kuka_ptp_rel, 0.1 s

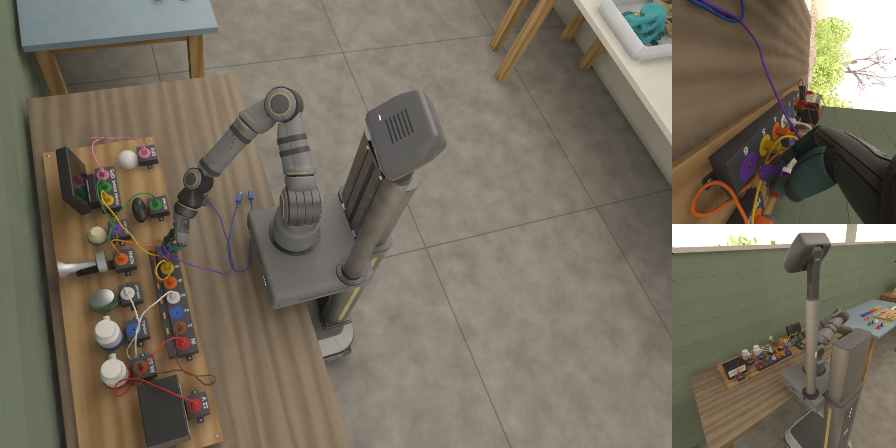R joints 99 55 67 134 17 20 -166, 418 -59 84, 69 -1 -73, 1 100 0, 3, tips 14 28 104, 15 50 105, 5 38 52. Torso joints 578. Base. Camera 423 656 1556, -30 -40 -87, -93 32 17

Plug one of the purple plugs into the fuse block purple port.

PTP_REL {A1 0.84, A2 -0.19, A3 0.18, A4 0.43, A5 -0.10, A6 0.31, A7 -0.20}
GRIP(0.0)
